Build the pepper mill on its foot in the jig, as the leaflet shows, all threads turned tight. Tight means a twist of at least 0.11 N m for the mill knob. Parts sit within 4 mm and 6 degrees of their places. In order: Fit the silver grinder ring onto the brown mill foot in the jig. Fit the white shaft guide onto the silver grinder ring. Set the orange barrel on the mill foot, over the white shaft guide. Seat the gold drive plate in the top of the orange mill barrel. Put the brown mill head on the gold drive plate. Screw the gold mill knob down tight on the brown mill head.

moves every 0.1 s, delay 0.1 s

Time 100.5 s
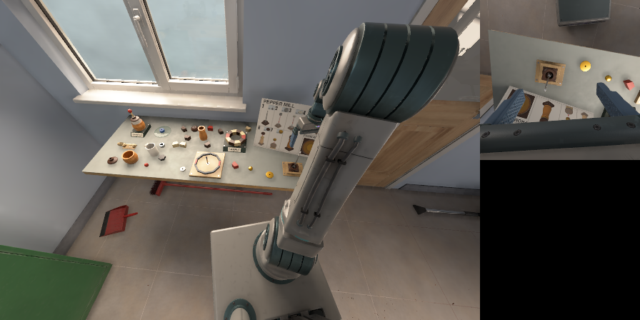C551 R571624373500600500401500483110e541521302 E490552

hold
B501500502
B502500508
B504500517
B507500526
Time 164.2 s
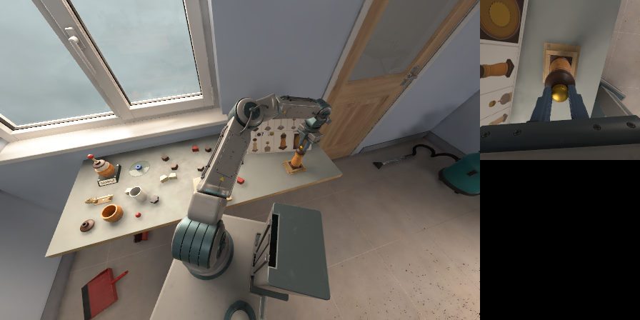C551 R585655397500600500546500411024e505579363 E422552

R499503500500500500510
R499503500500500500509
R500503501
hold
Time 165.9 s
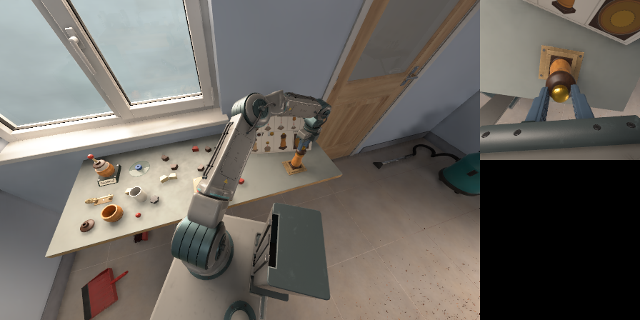C551 R585655397500600500572500569033e510570356 E422552

R500500500500441500500
R500499500500441500500
R500499499500441500500
R500500500500441500500
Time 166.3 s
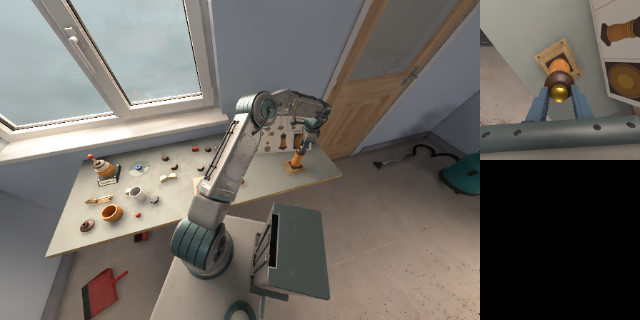C551 R585656397501600500493500600033e514566352 E421552

R500500500500441500500
R500500500500441500500
R500499500501441500500
R500500500500441500500
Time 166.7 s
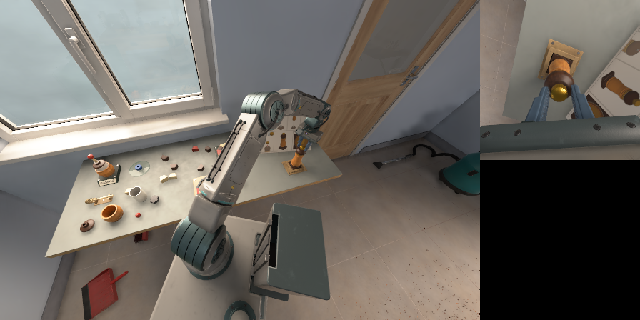C551 R585656397500600500412500548033e519563348 E422552

R500500499500441500500
R500499500500441500500
R500499500500441500500
R500500500500441500500
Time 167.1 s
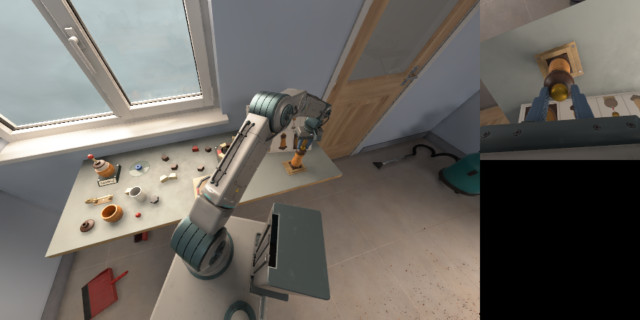C551 R585655397500600500407500463033e523562343 E422552

R500500500500442500500
R500500499500442500500
R500500499500441500500
R500500500500441500500
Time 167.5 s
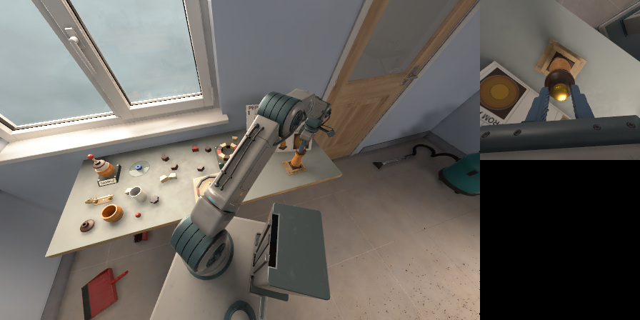C551 R585656397500600500459500409033e528561339 E422552

R500499500500441500500
R500500500500441501500
R500500500500444501500
R500500500500460500500
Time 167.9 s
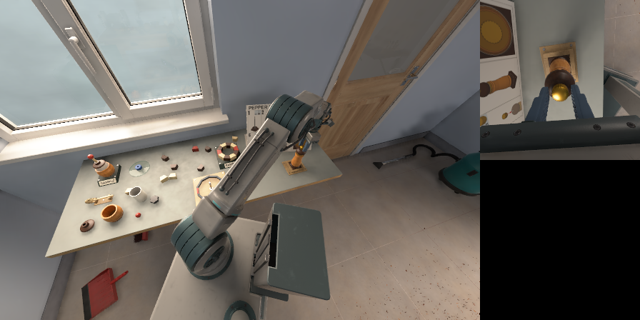C551 R585656397499600499544500410033e533562335 E422552

R500500500501477500467
R499500500501490500500
R500500499
hold
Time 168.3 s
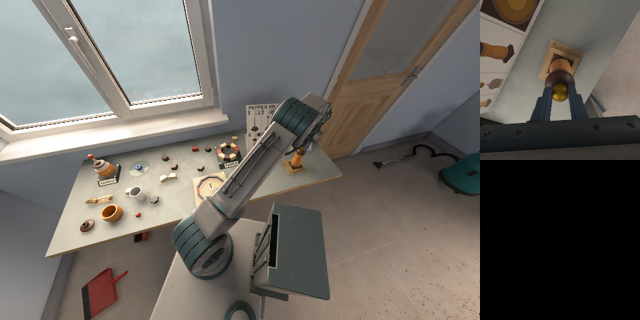C551 R585655397500600500569500428024e534562333 E422552

hold
hold
R500501500499517500500
R500501500499535500500
R499501500500547500500
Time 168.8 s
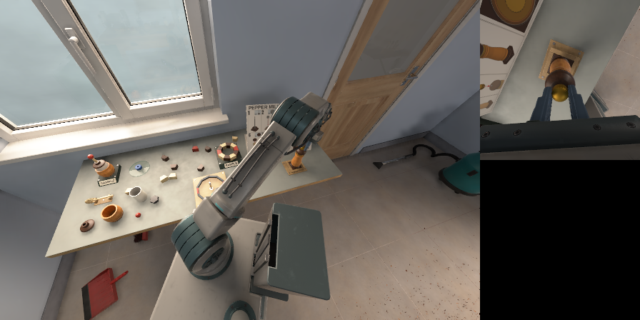C551 R585655397500600500556500417024e533562335 E422552

R499502500500555500500
R499502500499558500500
R499502500499559500500
R499502500500559500500
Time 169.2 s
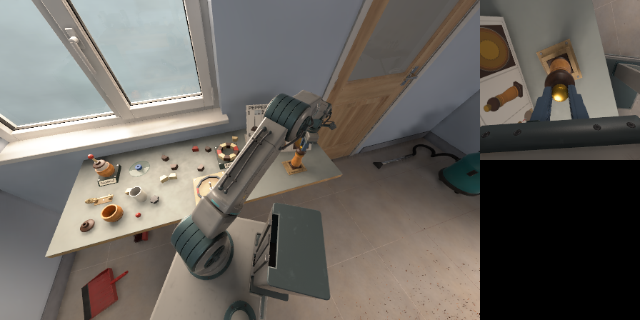C551 R585655397500600500479500402024e528561339 E422552

R499502500500559500500
R499502501500559501500
R499502501500559501500
R499502501499559500500
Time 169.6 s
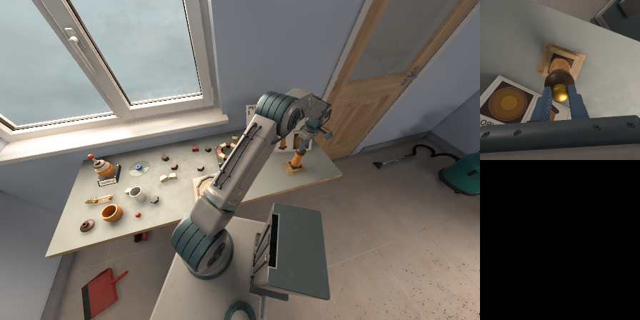C551 R585655397500600501411500454024e524562343 E422552

R499502501499559500500
R499502501500559501500
R499502500500559501500
R499502501500559500500
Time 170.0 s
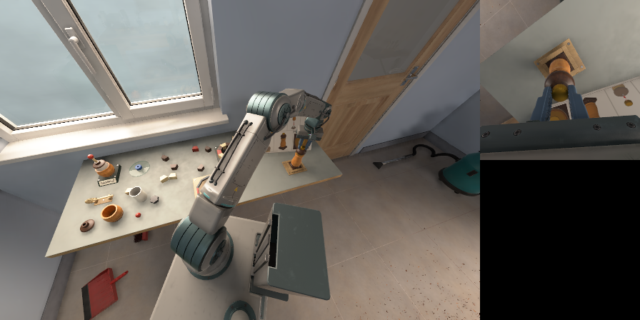C551 R585655397500600501413500549024e519563348 E422552

R500502501499559500500
R500502501500559500500
R500502500500559500500
R499502501500559500500
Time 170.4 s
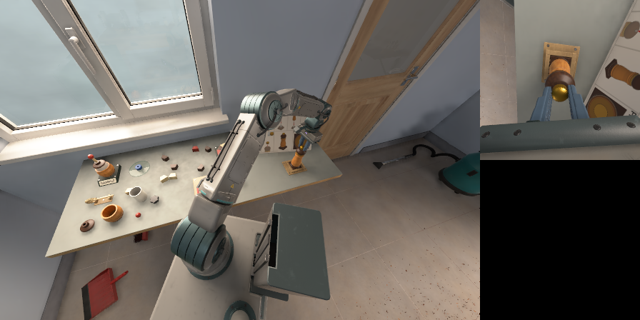C551 R585655397500600500472500596024e515566352 E422552

R500502501499559500500
R500502500499559500500
R499502500500559500500
R499502500500559500500
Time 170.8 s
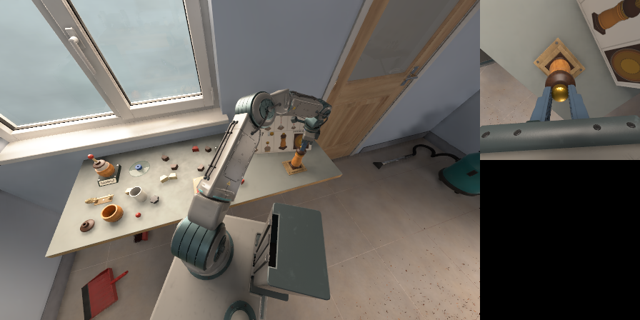C551 R585655397501600500556500583024e511569356 E422552

R499502500499559501500
R499502500499559501500
R499502500499559500500
R499502500499559500500
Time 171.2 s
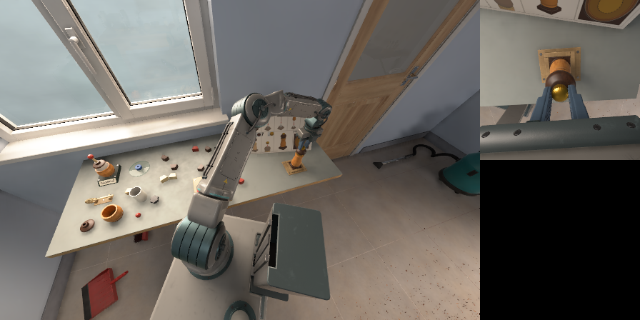C551 R585655397500600500600500509024e508573359 E422552

R499502500500559501500
R499502500500559501500
R499502500499556501500e494513507
R499502500499541501500
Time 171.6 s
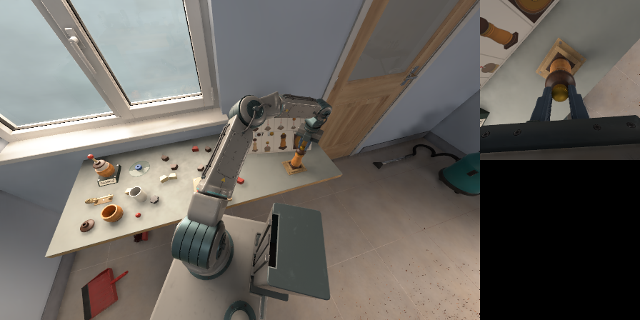C551 R585655397500600500564500423024e506578362 E422552

R499502500499523500510
R499502500500510500509
hold
hold
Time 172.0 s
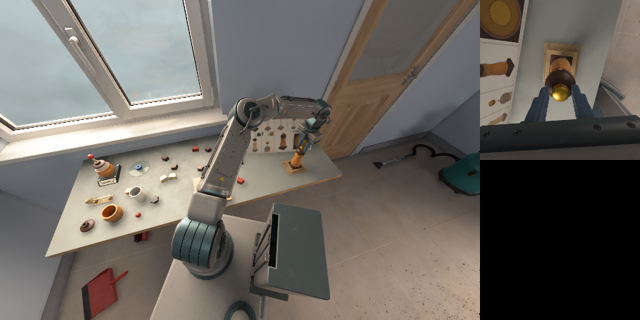C551 R585656397500600500546500411033e505579362 E422552

hold
hold
R500500500500483500500
R500500500500465500500
R500499500500453500500
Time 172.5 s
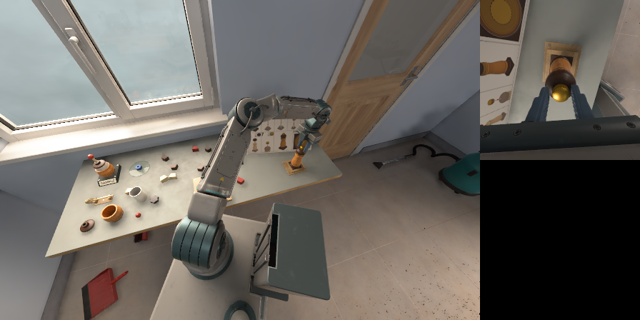C551 R585656397500600500560500420033e506578362 E422552

R500499500501446500500
R500500500501442500500
R500500499500441500500
R499500500500441500500e504493495
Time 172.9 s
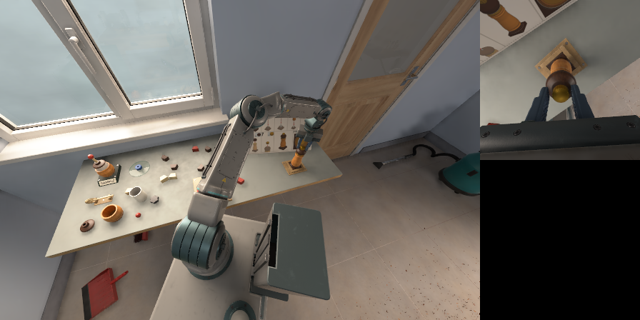C551 R585656397500600499600500499033e508574359 E422552

R500499500501441500500
R500500499501441500500
R500500499500441500500
R500500500500441500500
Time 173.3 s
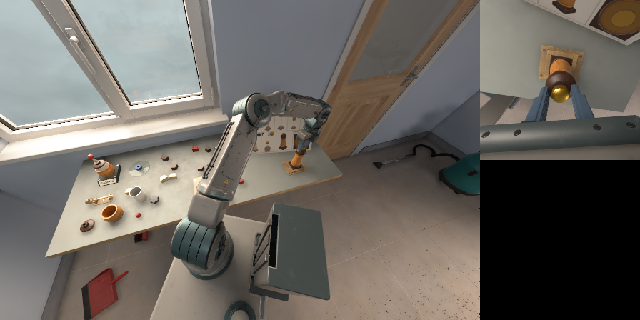C551 R585656397500600500572500569033e511570356 E422552

R500499501501441500500
R500499500501441500500
R500500500500441500500
R500500500500441500500
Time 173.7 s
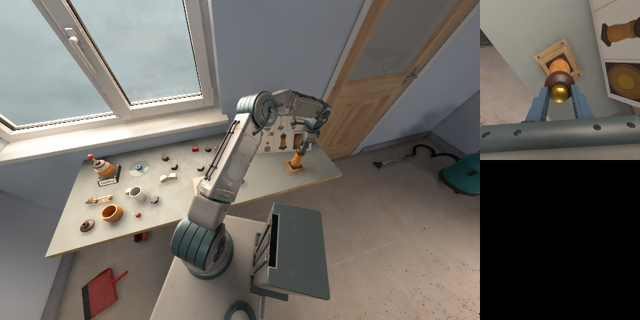C551 R585656397500600500481500598033e515566352 E422552

R500500500500441500500
R500499500501441500500
R500499500501441500500
R500500500500441500500
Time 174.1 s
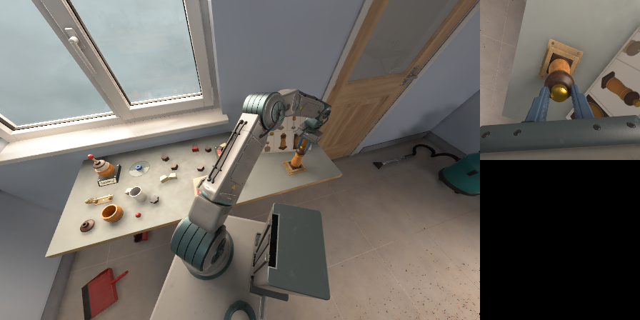C551 R585656397500600501418500557033e519563347 E422552

R500500500500441500500
R500499500500441500500
R500499499500442500500
R500500500500442500500
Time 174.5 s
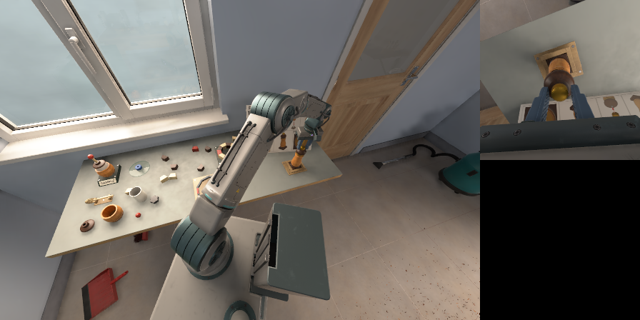C551 R585656397500600500404500473033e524562343 E422552

R500500500500441500500
R500500500501441500500
R500500499501441500500
R500500499500441500500
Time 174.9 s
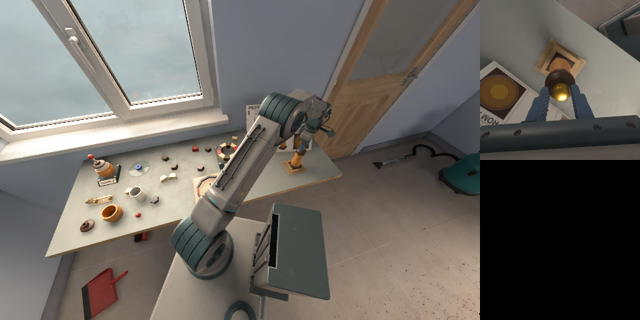C551 R585656397500600500469500405033e529561338 E422552

R500499500500441500500
R500500500500441500500
R500500499500444500500
R500500500500460500500
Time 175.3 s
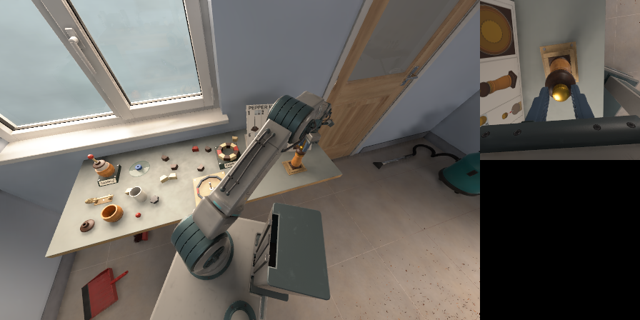C551 R585656397500600500544500410033e534562334 E422552

R500500500500477500467
R500500500500490500500
hold
hold
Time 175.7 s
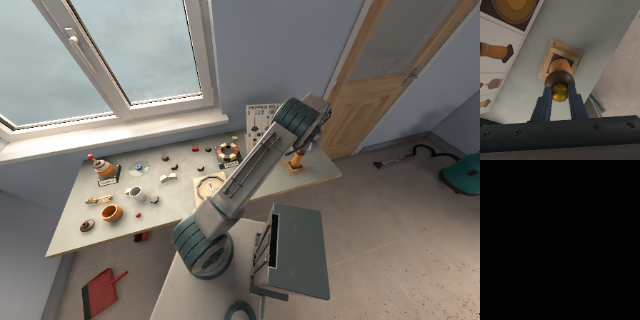C551 R585656397500600500570500428024e535562333 E422552

hold
hold
R500500500500517500500
R499501500500535500500
R499501500500547500500
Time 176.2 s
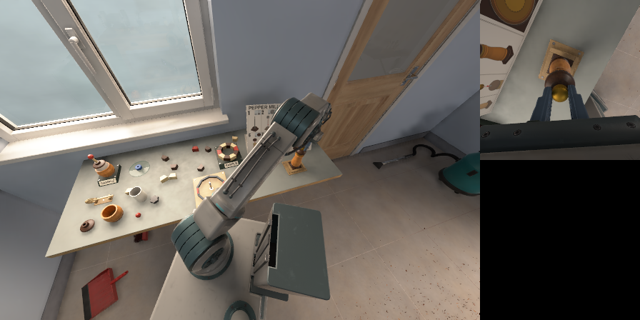C551 R585656397500600500556500417024e533562334 E422552

R499502500500554500500
R499502500500558500500
R499502500500559500500
R499502501500559500500
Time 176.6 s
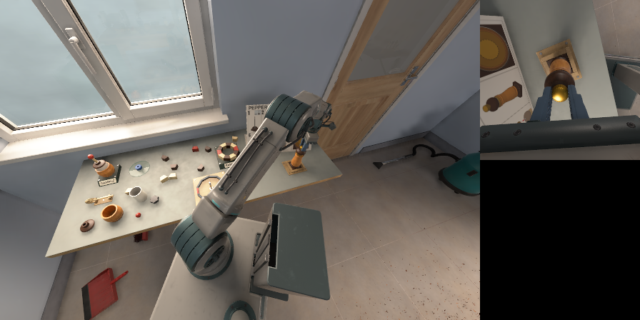C551 R585656397500600500468500405024e529561338 E422552

R499502501500559500500
R499502501500559500500
R499502501500559500500
R499502501500559500500
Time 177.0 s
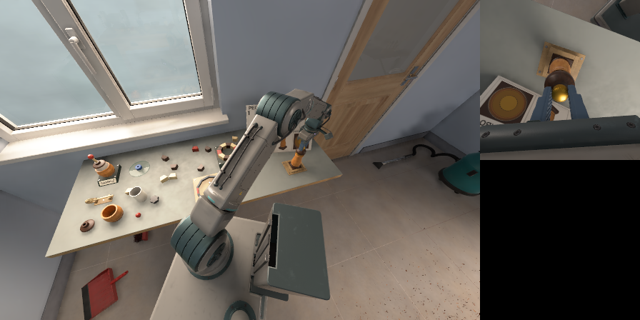C551 R585656397500600501407501464024e524562343 E422552

R500502501500559501500
R500502501500559501500
R499502501499559500500
R499502501499559500500
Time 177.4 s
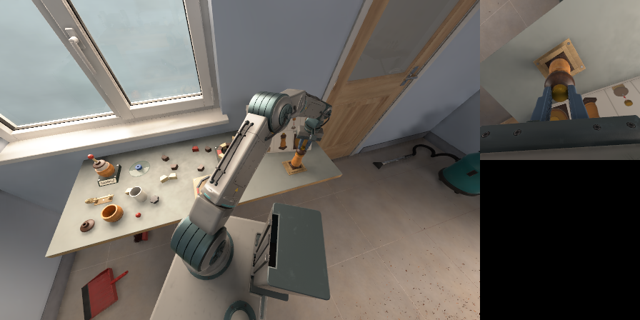C551 R585656397500600501408500539024e519563347 E422552

R500502501500559500500
R500502501500559500500
R499502501500558500500
R499502501500558500500
